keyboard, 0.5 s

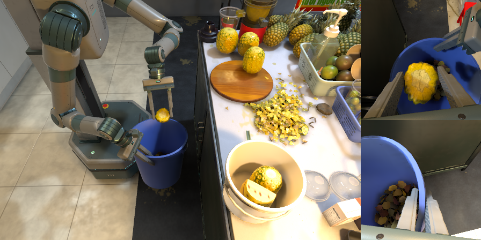R -129 883 498, 57 82 -9, -31 11 -94, 13. L -82 739 645, 10 82 -57, -99 0 -17, 67. Camera 1460, 0 77 64, 100 0 0

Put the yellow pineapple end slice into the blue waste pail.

R> x13 L> a17 f31 w2 x2
